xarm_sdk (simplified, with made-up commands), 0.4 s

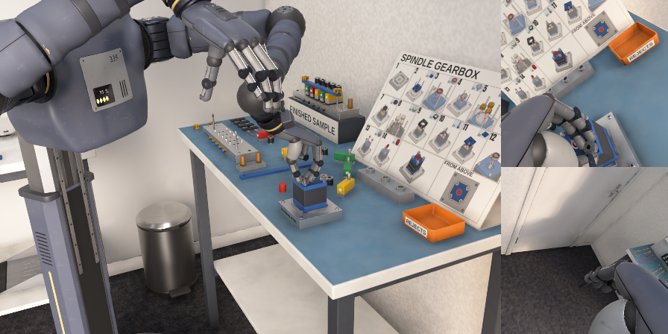R 559 -183 384, 0 0 -100, 100 0 0, 96, tips 15 -12 123, 21 106 124, 4 106 125, -13 107 122, -28 104 102. L 504 161 110, 0 0 -100, -57 -82 0, 9, tips 15 -34 124, 23 -59 124, 6 -57 125, -10 -43 56, -22 -42 51. Base. Camera 939 -806 575, -47 80 -38, 87 49 -5
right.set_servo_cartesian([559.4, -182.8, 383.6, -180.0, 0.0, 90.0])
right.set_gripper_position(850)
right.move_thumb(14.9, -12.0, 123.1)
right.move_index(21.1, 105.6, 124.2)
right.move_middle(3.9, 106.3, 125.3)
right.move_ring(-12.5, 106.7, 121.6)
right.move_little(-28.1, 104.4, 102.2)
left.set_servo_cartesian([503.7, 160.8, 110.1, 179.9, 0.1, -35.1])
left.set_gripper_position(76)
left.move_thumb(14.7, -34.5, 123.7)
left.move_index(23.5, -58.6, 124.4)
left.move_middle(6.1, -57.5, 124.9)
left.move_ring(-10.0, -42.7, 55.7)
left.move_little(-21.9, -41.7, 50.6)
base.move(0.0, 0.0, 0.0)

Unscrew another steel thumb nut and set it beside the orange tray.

right.set_servo_cartesian([559.4, -183.0, 383.4, -180.0, 0.0, 90.0])
left.set_servo_cartesian([503.7, 161.2, 113.7, 179.6, 0.4, -70.6])
left.set_gripper_position(114)
left.move_thumb(14.7, -32.4, 123.7)
left.move_index(23.3, -59.6, 124.5)
left.move_middle(6.1, -59.5, 124.9)
left.move_ring(-10.2, -42.8, 55.6)
left.move_little(-21.3, -41.3, 50.9)
base.move(0.0, -0.1, 0.0)
